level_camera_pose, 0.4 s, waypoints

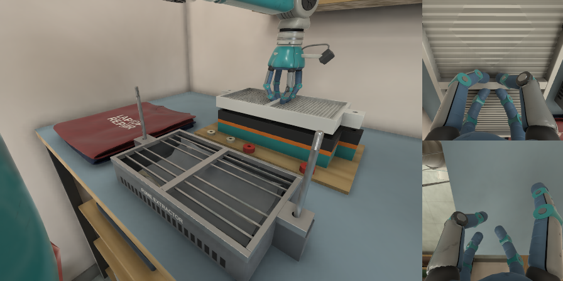R 313 22 43, 0 100 0, 100 0 10, 20, tips 0 -20 123, 75 0 122, 0 14 124, -32 0 123. L 184 136 513, 0 100 -1, 7 -1 -100, 17, tips 0 16 122, 16 0 122, 0 -15 122, -15 0 122. Base. Head 47 27. Camera 250, 0 45 89, 100 0 0
R578505261500600500600500510020t500500500i500500500m500500500r500500500 L546534378500600499507499400017t500500500i500500500m500500500r500500500 B500500500 E500500

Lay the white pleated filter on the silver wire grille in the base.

R578505261500600500600500510021 L546525378499600499507499400002t500485491i476500486m500523486r524500485 E499500
